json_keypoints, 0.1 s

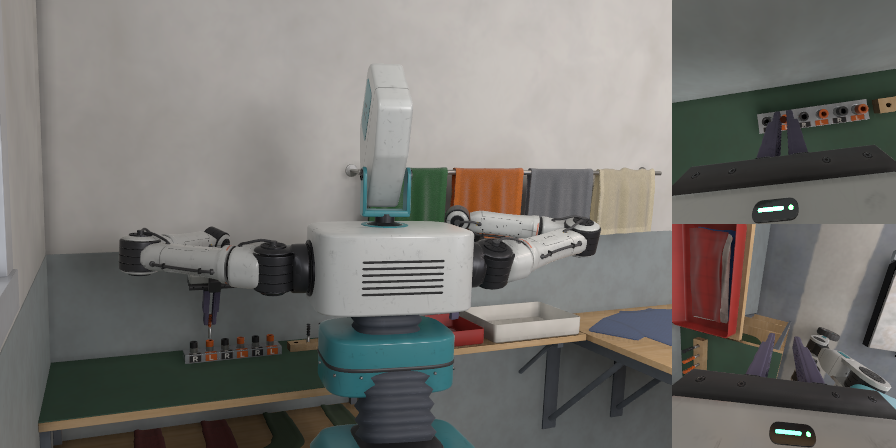R 327 -268 170, 14 -2 -99, -97 -22 -13, 34. L 542 360 113, 37 5 -93, 14 -99 0, 10. Base. Camera -1199 391 609, 97 -22 -13, -22 -98 2
{"right": {"points": [310.5, -266.5, 289.1, 353.3, -262.5, 173.9, 301.1, -274.2, 166.7]}, "left": {"points": [497.7, 353.4, 224.7, 544.2, 344.9, 113.3, 539.9, 374.9, 113.4]}, "base": [0.0, 0.0, 0.000]}

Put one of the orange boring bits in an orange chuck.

{"right": {"points": [310.4, -266.4, 289.2, 353.3, -262.5, 174.0, 301.1, -274.1, 166.8]}, "left": {"points": [497.7, 353.5, 220.7, 543.5, 350.0, 109.4, 540.7, 369.8, 109.4]}}
